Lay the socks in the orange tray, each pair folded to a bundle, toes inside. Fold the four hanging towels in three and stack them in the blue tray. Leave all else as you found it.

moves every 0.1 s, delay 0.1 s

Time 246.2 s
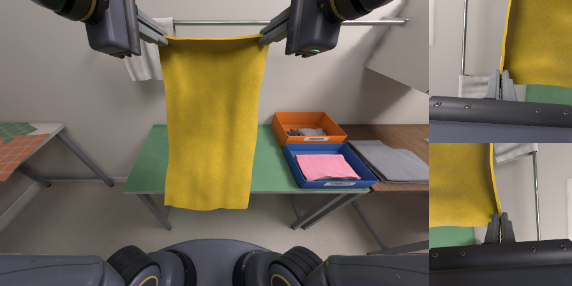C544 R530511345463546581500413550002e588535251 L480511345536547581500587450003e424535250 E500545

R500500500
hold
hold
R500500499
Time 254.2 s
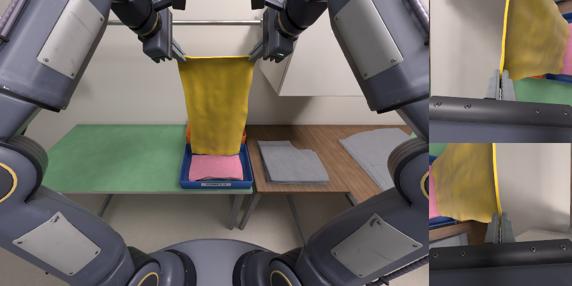C544 R533529377468567567500429571002e578535279 L482529377532567567500571429003e435534280 E500545

R500499498
hold
hold
hold
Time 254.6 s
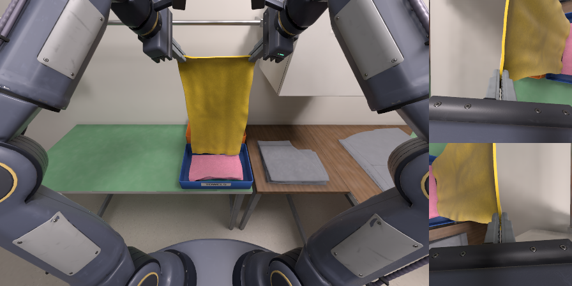C544 R533529377468567567500429571002e578535279 L482529377532567567500571429003e435534280 E500545

hold
hold
hold
hold
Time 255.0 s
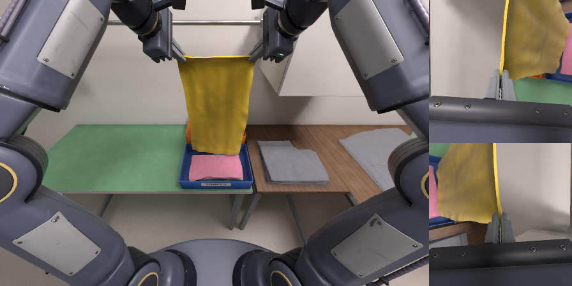C544 R533529377468567567500429571002e578535279 L482529377532567567500571429003e435534280 E500545

hold
hold
hold
hold
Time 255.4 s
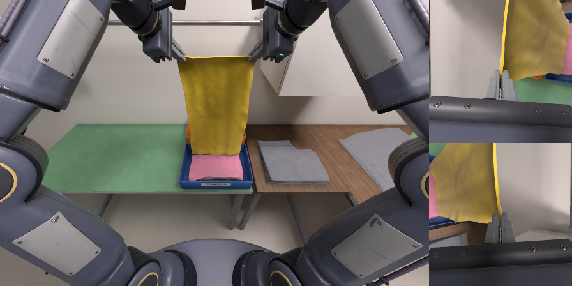C544 R533529377468567567500429571002e578535279 L482529377532567567500571429003e435534280 E500545

hold
hold
hold
hold
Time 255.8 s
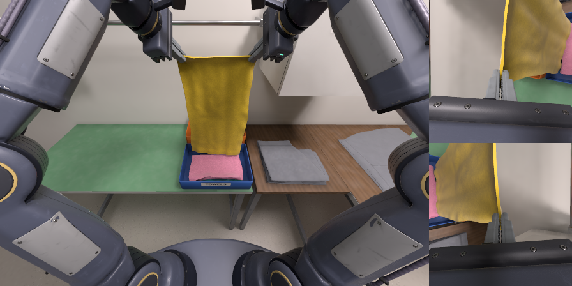C544 R533529377468567567500429571002e578535279 L482529377532567567500571429003e435534280 E500545

hold
hold
R500499499
R500500501 L500500498
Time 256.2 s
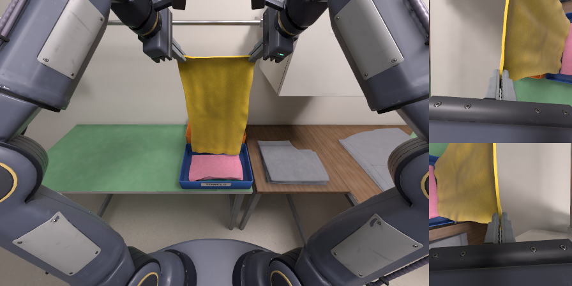C544 R533529377468567567500429571002e578535279 L482529377532567567500571429003e435534280 E500545

R500502502 L500502497
R500503503 L500503497
R500503502 L500502497
R500503501 L500503497
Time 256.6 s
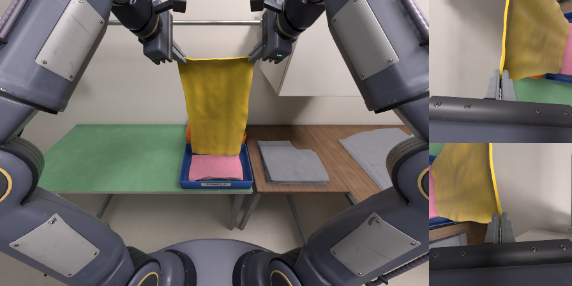C544 R533530378468567567500429571002e578535280 L482530376532567567500571429003e435534279 E500545

R500503500 L500504497
R500503499 L500504498
R500504499 L500504499
R500504499 L500504499
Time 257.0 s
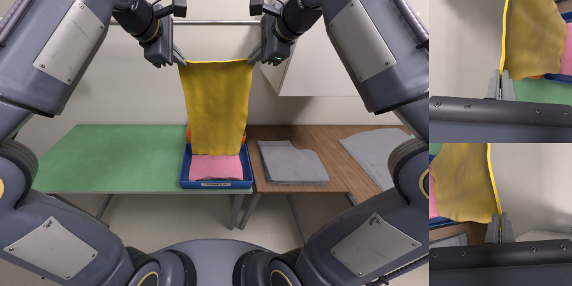C544 R533531379468567567500429571002e578535280 L482531376532567567500571429003e434534277 E500545

R500504499 L500504498
R500504499 L500504498
R500504498 L500503498
R500503495 L500503496
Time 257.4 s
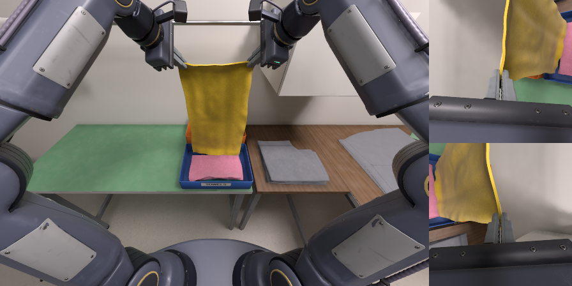C544 R533533379468567567500429571002e579535279 L482533376532567567500571429003e433534276 E500545

R500502492 L500502493
R500501488 L499501488
R500502484 L499501484
R500501482 L500502483
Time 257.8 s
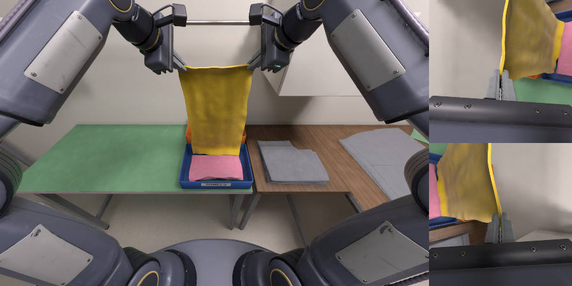C544 R533535375468567567500429571002e580534275 L482534373532567567500571430003e432534273 E500545

R500502482 L500502483
R500503483499500500500 L500504485499500500500
R500505484 L500505486
R500506485499500500500 L500506486499500500500
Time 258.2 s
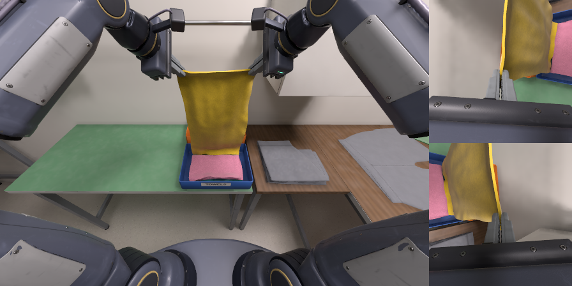C544 R533536369468567567500429571002e582534269 L482536367532567567500571429003e430533267 E500545

R500508484499500500500 L500507486499500500500
R500509484498500500500 L500509486
R500510484 L500510486498500500500
R500511484 L499511486
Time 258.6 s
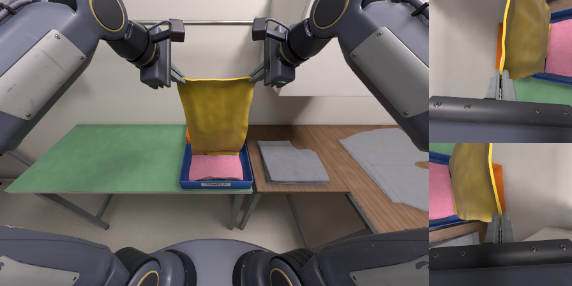C544 R533539363468568566500431572002e584534262 L482540361532568566500570429003e428534262 E500545

R500512484499500500500 L499513486498500500500
R500514484498500500500 L500514485498500500500
R500516484498500500500 L500516485
R500517484498500500500 L500517486498500500500
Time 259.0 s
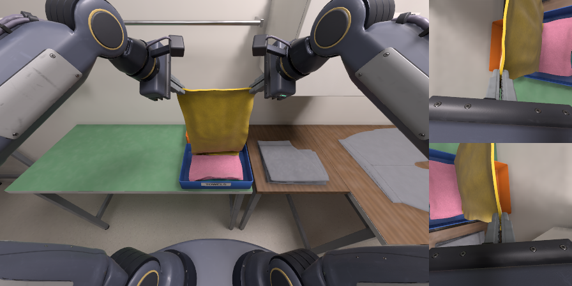C544 R533545357468569565500432573002e586534256 L482545356532569564500568427003e426534256 E500545

R500516485498500500500 L500516486498500500500
R500515486497500500500 L500516487497500500500
R500516486496500500500 L500515487497500500500
R500515487497500500500 L500515488497501500500
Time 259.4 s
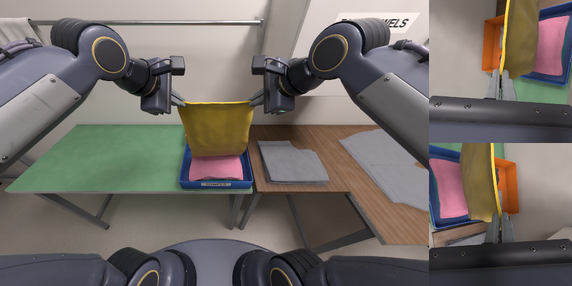C544 R533552351468571563500434575002e587535249 L482552351532571562500566425003e425535250 E500545

R500515487497500500500 L500515488497501500500
R500515488496500500500 L500516489496500500500
R500515489 L500514490496500500500
R500509493498499500500 L499509493
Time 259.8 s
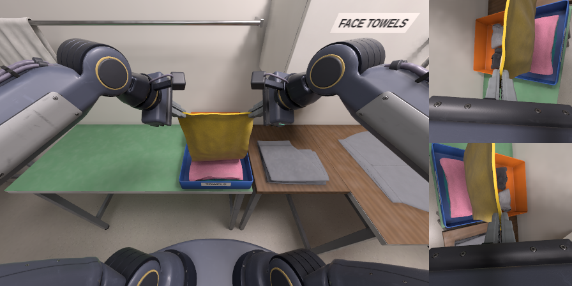C544 R533559346468574559500438578002e587536245 L482559346533574559500562422003e424535247 E500545

hold
R500500499499500500500 L500500499
hold
hold
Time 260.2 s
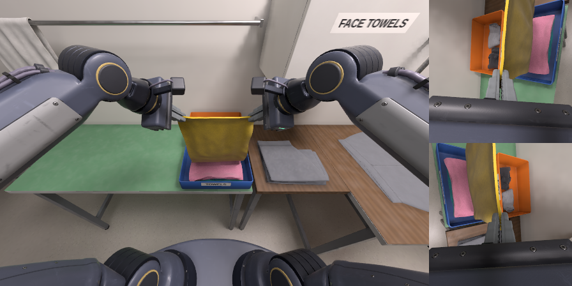C544 R533560345467575558500439579002e588536244 L482561345533575558500561421003e424536246 E500545

R500499499
hold
hold
hold
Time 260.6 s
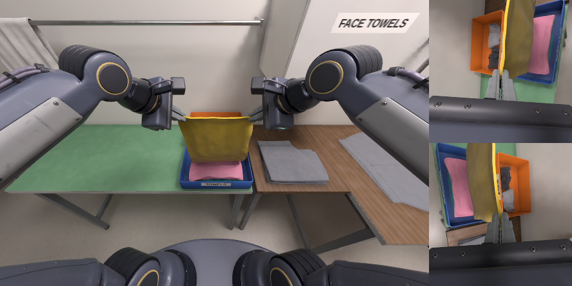C544 R533560345467575558500439579002e588536244 L482560345533575558500561421003e424536246 E500545

hold
hold
hold
R499496499501500500500 L499496499
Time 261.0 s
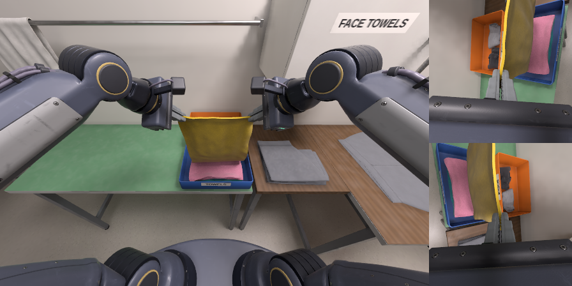C544 R533560345467575558500439579002e588536244 L482560345533575558500561421003e424536246 E500545

R499492499 L499492499501499500500
R498489499501500500500 L499489499
R498489499 L499489499501500500500
R498489499501500500500 L498490499
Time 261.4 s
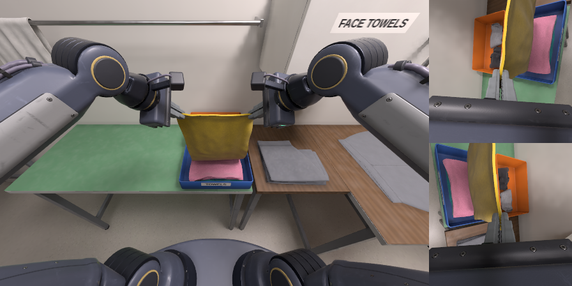C544 R532557345468574559500438578002e588536245 L481557345532574559500562422003e424536246 E500545

R499490499 L498490499501500500500
R498489499501500500500 L499489499
R498490499501500500500 L499489499501500500500
R499490499501500500500 L499490499
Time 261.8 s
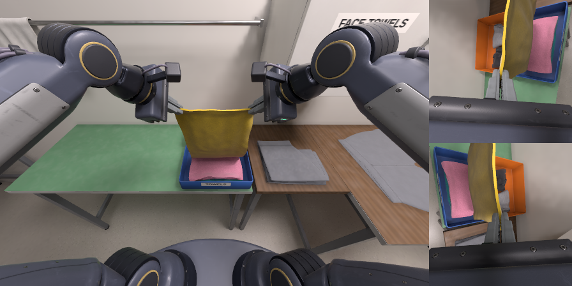C544 R532553345468573560500437577002e588536246 L481553345533573560500563423003e424536246 E500545

R499490499501500500500 L499491498501500500500
R499494499 L499494499
hold
hold
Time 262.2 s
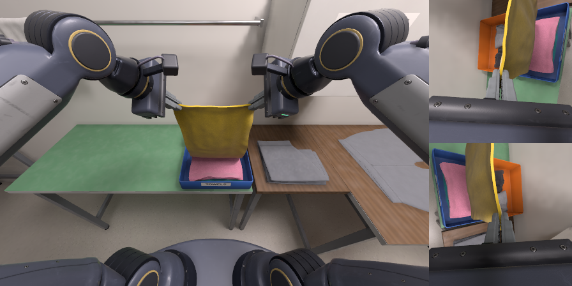C544 R531550345468573561500436577002e588536246 L480550345533572561500564423003e424536246 E500545

hold
hold
hold
hold
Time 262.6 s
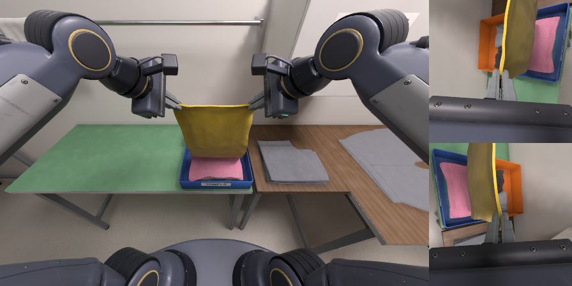C544 R531550345468573561500436577002e588536246 L480550345533572561500564423003e424536246 E500545

hold
hold
hold
hold
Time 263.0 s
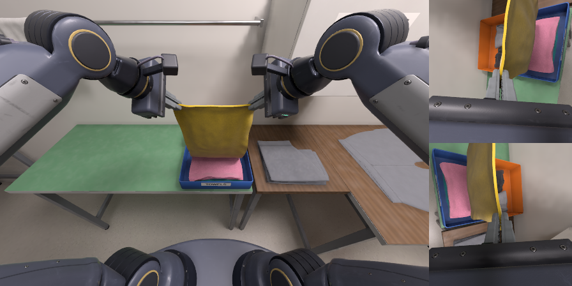C544 R531550345468573561500436577002e588536246 L480550345533572561500564423003e424536246 E500545

hold
R500499497 L500499497
R499499495 L499499495
R498499493 L499499493
R498500493 L499500493
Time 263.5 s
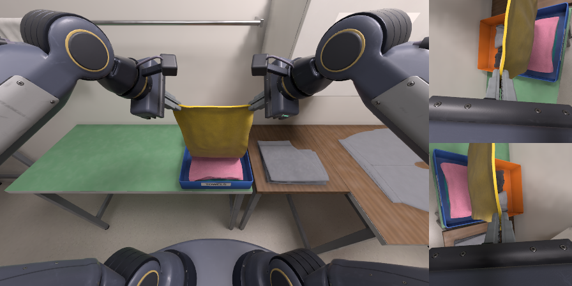C544 R531550344468572561500436577002e588536246 L480550344533572561500564423003e424536246 E500545

R499500494 L499500493
R499499494 L499499494
R499499494 L499499494
R499500494 L499500494
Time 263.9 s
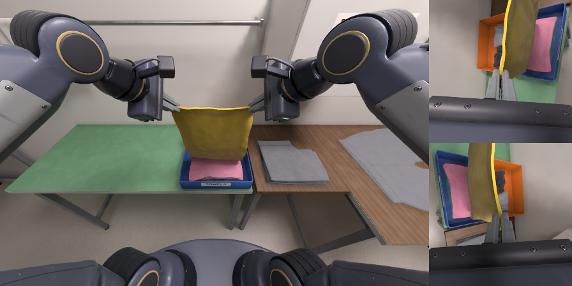C544 R530550341468572561500436577002e588536244 L479550342533572561500564423003e423536244 E500545

L499500496
hold
R500499499
hold
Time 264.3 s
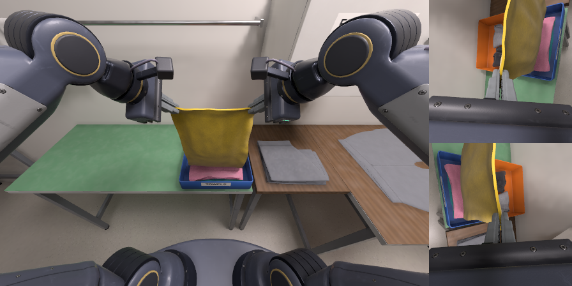C544 R530550340468572561500436577002e588536243 L479550341533572561500564423003e423537242 E500545

hold
hold
hold
hold
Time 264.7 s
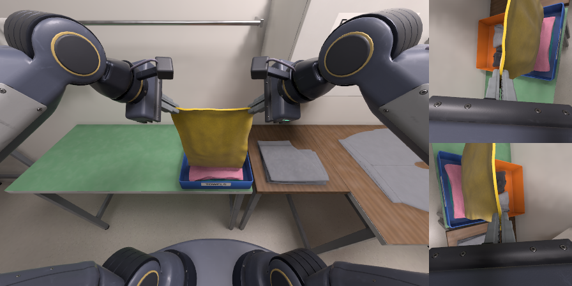C544 R530550340468573561500436577002e588536243 L479550341533572561500564423003e423537242 E500545

hold
hold
hold
R501506502499500500500 L501506501
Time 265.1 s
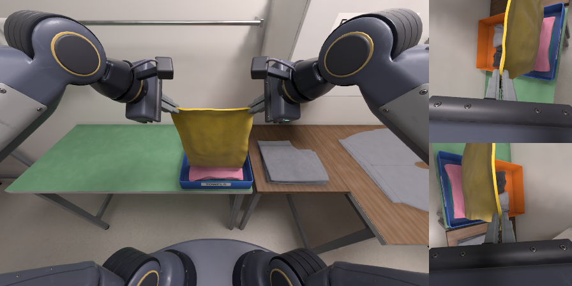C544 R530550340468573561500436577002e588536243 L479550341533572561500564423003e423537242 E500545

R502513504 L502512503499500500500
R503516505498500500500 L503515505498500500500
R503513504 L503514504
R503512503498500500500 L502512503498500500500
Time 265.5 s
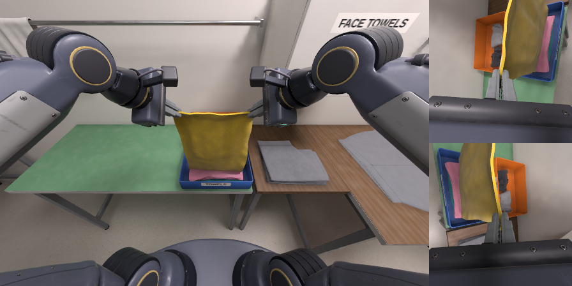C544 R531555342468574559500437578002e588536243 L480555342533573560500563422003e423537243 E500545

R502511502 L502511502
R502509502498500500500 L502509502498500500500
R502508501 L501508502
R501507501 L501507501499500500500
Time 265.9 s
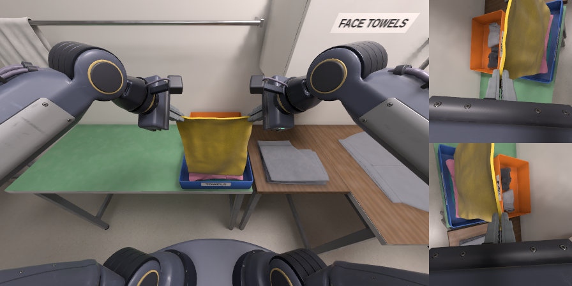C544 R532559343468575558500439579002e588536244 L481559343533575558500561421003e424536244 E500545

R501508501499500500500 L501508501499500500500
R501509503498500500500 L501509503498500500500
R501512505498500500500 L500511506498500500500
R500514509498500500500 L500514509498500500500
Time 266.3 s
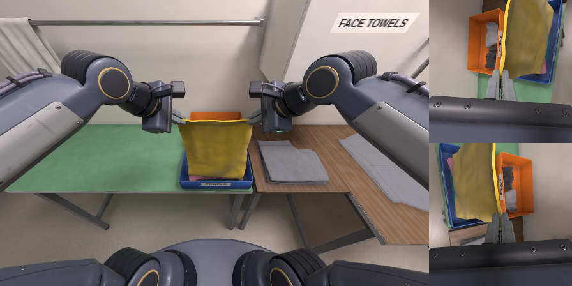C544 R532563345468576556500440580002e588536244 L481563345533576556500560420003e424536245 E500545

R500515511498500500500 L501516511498500500500
R501516514498500500500 L501517513498500500500
R501517515498500500500 L500517515498500500500
R500517515 L500517515498500500500
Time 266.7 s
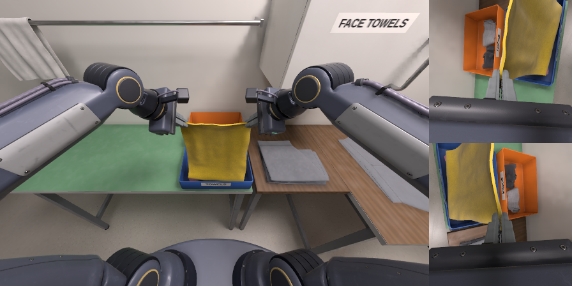C544 R533570350468577554500443582002e587535248 L481570350533577554500557418003e425535249 E500545

R500517516499500500500 L500517516
R501516517498500500500 L500516516499500500500
R501516518 L500516518498500500500
R500515520499500500500 L500515521
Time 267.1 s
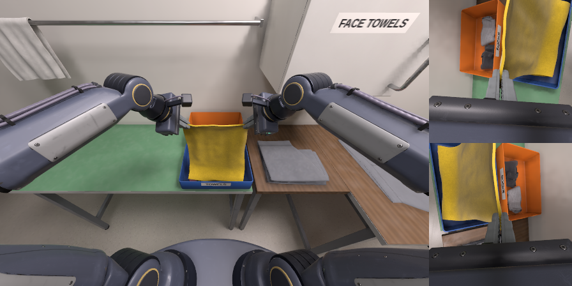C544 R533577357468579552500445583002e586534255 L481577357533579553500556417003e426534256 E500545

R500515523499500500500 L500515523499500500500
R500515525 L500515524499500500500
R500515525499500500500 L500515525
R500515525499500500500 L500515526499500500500
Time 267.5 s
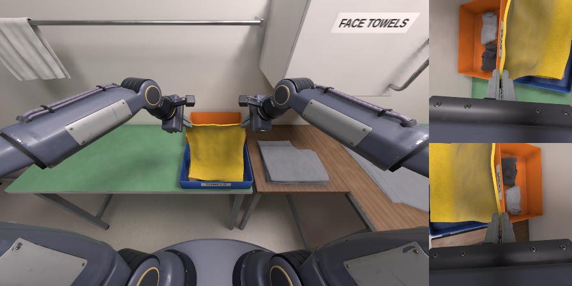C544 R533584367467580551500446584002e584534264 L481584367533580551500554416003e428534265 E500545

R500515525498500500500 L500515525498500500500
R501515524 L500515523
R501515521499501500500 L500514521499499500500
R500515518499501500500 L500514519
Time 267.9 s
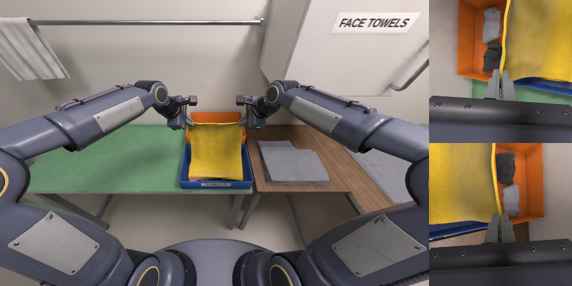C544 R533591378468581549500448586002e582535276 L481591378533581549500552415003e430535276 E500545

R500514516499500500500 L500514516499500500500
R500514511499500500500 L499514511499500500500
R500514506499500500500 L500514506498500500500
R500513501499500500500 L500513501
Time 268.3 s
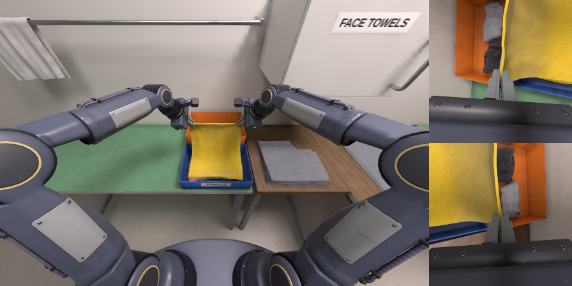C544 R533597384468582548500450586002e581537283 L481597384532582548500551414003e432537284 E500545

R500513498498500500500 L500513498499500500500
R500512496 L500512495499500500500
R500511494499500500500 L500511494
R500506495 L500507496499500500500
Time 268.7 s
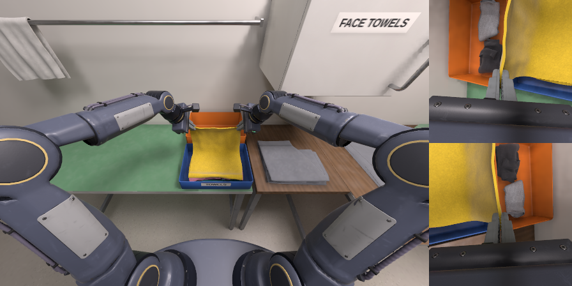C544 R533603383468583546500451587002e581538285 L481603383532582546500549413003e432538286 E500545

L499502498
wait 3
R500500499
R500499499
R500493496 L500492496
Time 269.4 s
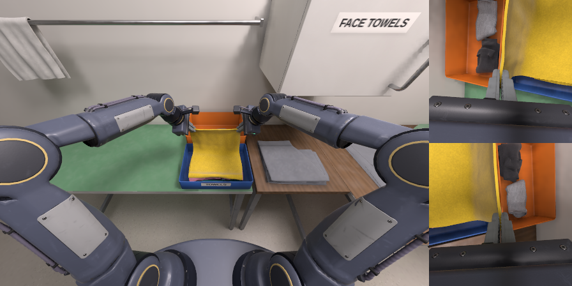C544 R533604383468583546500451587002e581538285 L481604383532583546500549413003e432538286 E500545

R500483492501500500500 L500483492501500500500
R500476488502500500500 L500476488502500500500
R500475486503500500500 L500475485503500500500
R500475483 L500474483
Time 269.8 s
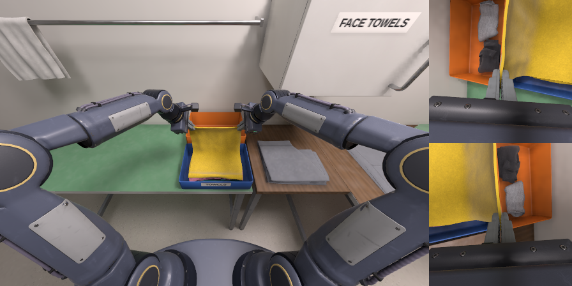C544 R533598380468582547500450587002e582536281 L481598380532582547500550413003e431536282 E500545

R500474480502500500500 L500474481502500500500
R500473477502500500500 L500473477502500500500
R499472474502500500500 L500473473502500500500
R499472472502500500500 L500473471502500500500
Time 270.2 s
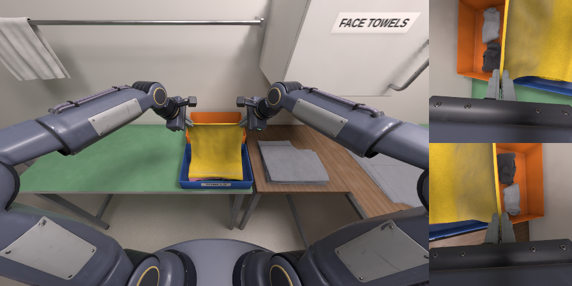C544 R533588373468580550500447585002e583534271 L481588373532580550500553415003e430534272 E500545

R500473471502500500500 L500474471502500500500
R500475472502500500500 L500475472502500500500
R500475474503500500500 L500476472502500500500
R500477476 L500478474502500500500
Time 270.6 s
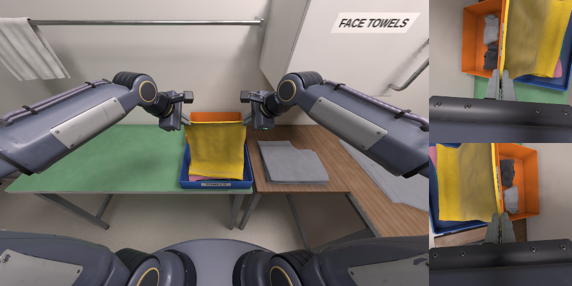C544 R533577361468578553500444583002e585534259 L481577361532578553500556417003e427534260 E500545

R500478477502499500500 L500480476502500500500
R499479478 L500481477502500500500
R500479479502500500500 L500482477502501500500
R500480480 L500483478502501500500
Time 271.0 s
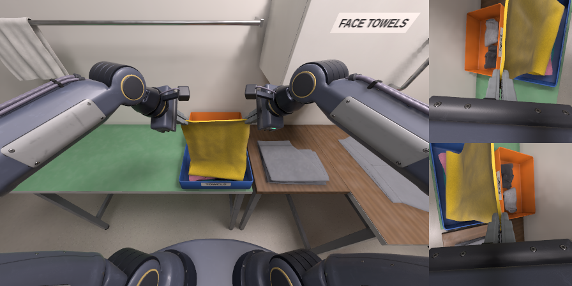C544 R533568352467577555500442581002e587535251 L481568351532577555500558419003e425535251 E500545

R500482482502500500500 L500485480502500500500
R499486485502500500500 L500487483
R500491489502500500500 L500492487502500500500
R500495493 L500495491
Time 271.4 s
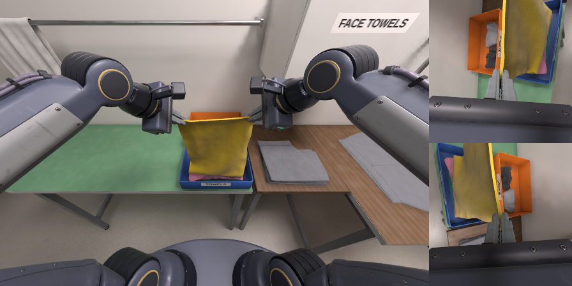C544 R533560345468575557500439580002e588536245 L481562343533575557500560420003e424536244 E500545

R500498495 L500499494
R499500497 L500501496
R500501498 L500503497
R500503499 L500504498
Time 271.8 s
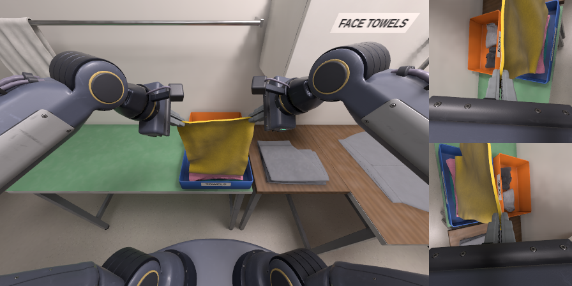C544 R533559343468575558500439579002e588536243 L481562341533575558500561421003e423537242 E500545

R500504500 L500505500
R500506500499500500500 L500506501499500500500
R500508501 L500507501
R500507501 L500506500
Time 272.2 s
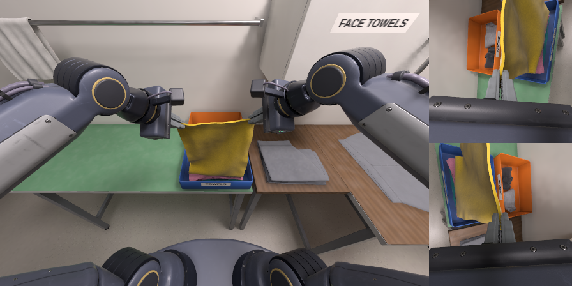C544 R533561343468575558500439579002e588536243 L481564340533575558500561421003e423537241 E500545

hold
hold
hold
R501504502499500500500 L500505502499500500500
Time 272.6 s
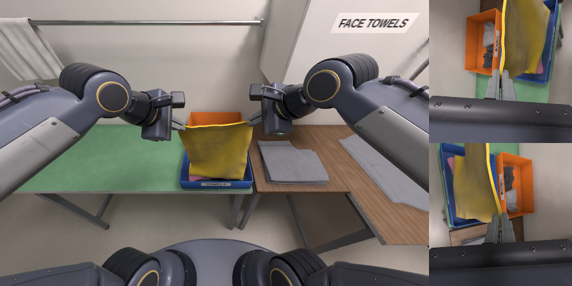C544 R532563343468575557500440580002e588536243 L481565341533575557500561420003e423537241 E500545

R500510505 L500510506498500500500
R500515509498500500500 L500514510
R500516511 L500515512499500500500
R500516513498500500500 L500517514498500500500
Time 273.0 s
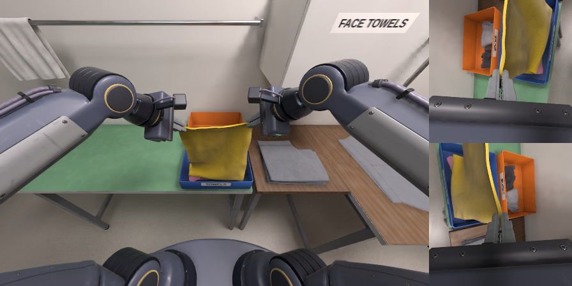C544 R533567345468576556500441581002e588536245 L481569343533576556500559419003e423536243 E500545

R500517514 L500517515
R500517515498500500500 L500516516499500500500
R501517516 L499515516499500500500
R501515517499500500500 L500515518498500500500
